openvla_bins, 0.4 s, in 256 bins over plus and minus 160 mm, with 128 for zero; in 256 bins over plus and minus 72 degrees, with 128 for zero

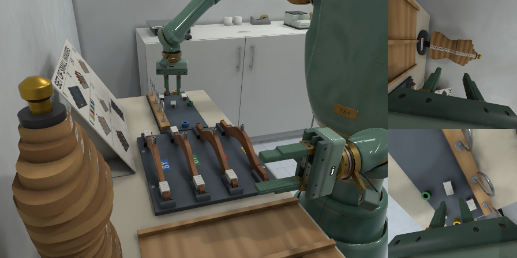R -79 -141 1149, 0 88 48, -100 -1 1, 30. L 115 70 488, -96 13 -24, 1 -87 -49, 52. Base. Camera 487, 0 -87 -49

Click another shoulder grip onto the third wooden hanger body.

129 131 118 128 127 128 69 128 128 128 128 128 128 121 128 128 128
